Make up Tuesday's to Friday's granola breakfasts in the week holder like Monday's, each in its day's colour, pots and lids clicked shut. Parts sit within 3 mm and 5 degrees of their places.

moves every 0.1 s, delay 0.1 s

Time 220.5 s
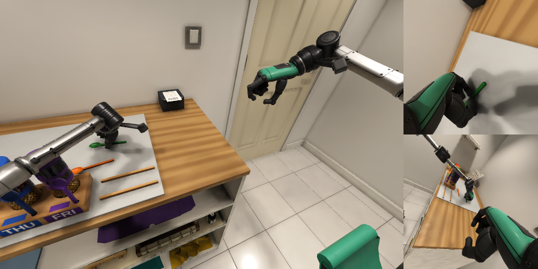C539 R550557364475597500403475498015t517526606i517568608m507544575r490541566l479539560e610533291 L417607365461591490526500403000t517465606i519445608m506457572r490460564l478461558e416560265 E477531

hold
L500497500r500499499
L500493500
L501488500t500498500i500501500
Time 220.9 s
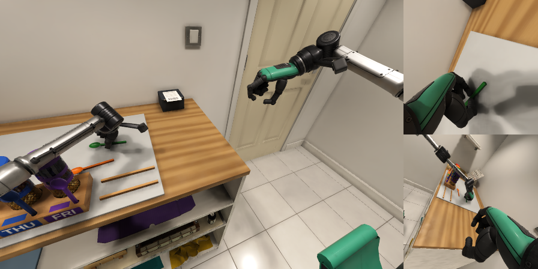C539 R550557364475597500403475498015t517526606i517568608m507544575r490541566l479539560e610533291 L417607365461591489526500403000t517465606i519445608m506457571r490459563l479461557e416559265 E477531

L503484498i500501500
L512478494503502497500i500501500l500500499
L520474490505504493500t500496501i500503500m500500504r500501504l500500503
L523475488508507489500l500500503
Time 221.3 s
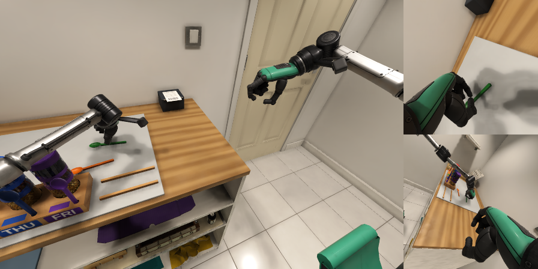C539 R550557364475597500403475498015t517526606i517568608m507544575r490541566l479539560e609533291 L420599364463593493524502403000t517463606i519446608m506457571r490459563l479461557e414558264 E477531

L520478489509509487500t500496500
L517482490510509486500t500500499i500501500e476505479
L515486491510509487500t500499499i500502499m500499499r500500499l500500499
L509492494506506492500m500500498r500500498l500500498
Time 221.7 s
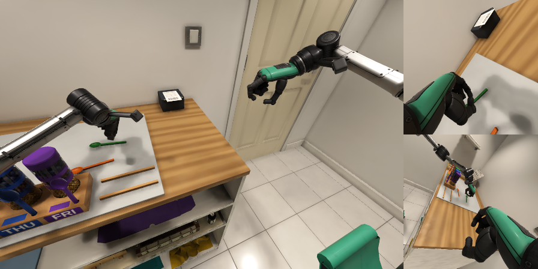C539 R551557364475597500403475498015t517526606i517568608m507544575r490541566l479539560e610533291 L429591360480598509514512402000t517461606i519448608m506457574r490460566l479461560e405560257 E477531

Lm500500497r500500497
L501499500500500499500m500500498l500500498
Lr500499498
Lm500500499
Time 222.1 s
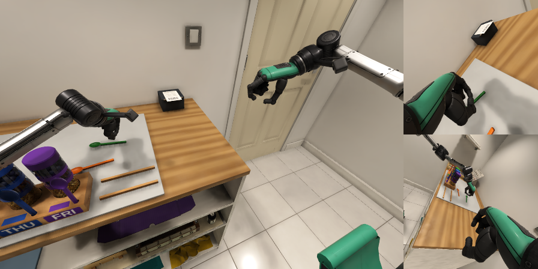C539 R551557364475597500403475498015t517526606i517568608m507544575r490541566l479539560e610533291 L430589359485598513511514402000t517461606i519448608m506457571r490459563l478461557e402561254 E477531

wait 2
R500501500e500497499 L500501500e501498499
Re500494499 Le502495498
Re500490498 Le503492497
Re500488498 Le504491496
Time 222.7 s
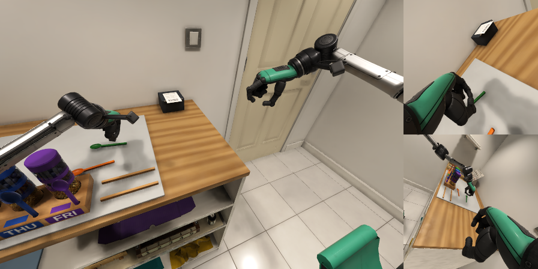C538 R550560365475597500403475498015t517526606i517568608m507544575r490541566l479539560e609533292 L430592360485598513511514402000t517461606i519448608m506457570r490459563l478461557e402562254 E477531

Re500486498 L500501499e505489496
Re500484498 Le505487495
Re500482498 Le506486495
Re500481498 Le507485495
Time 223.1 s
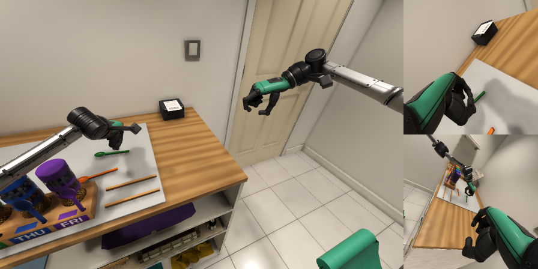C537 R549568368475597500403475498015t517526606i517568608m507544575r490541566l479539560e608535294 L429600363485598513511514402000t517461606i519448608m506457570r490459563l478461557e403564255 E477531

R500501500e499481498 L500501499e507484495
Re499481499 Le507484495
Re499481499 Le507484496
Re499481499 Le508484497
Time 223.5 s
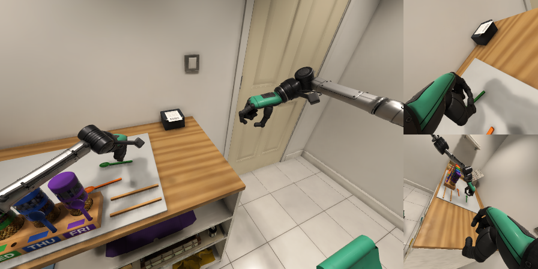C535 R547578372475597500403475498015t517526606i517568608m507544575r490541566l479539560e606537297 L427610366485598513511514402000t517461606i519448608m506457570r490459563l478461557e404568257 E477531

Re498481500 L500500499e508484497
Re498480500 Le508484497
Re498481500 Le508484498
Re498483500 Le508485498
